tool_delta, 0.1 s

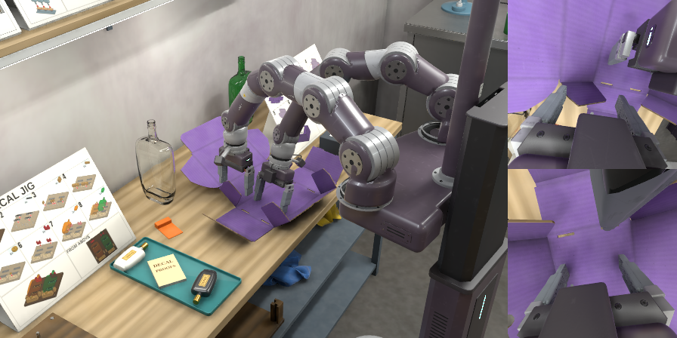R 42 1084 1523, -21 95 -23, -74 0 68, 94. L -63 1015 1526, -2 100 1, 76 2 -65, 93. Base. Camera 1882, 0 53 85, 100 1 0

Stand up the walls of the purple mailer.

R497501509500500500500 L499521494498500500499 B500500500
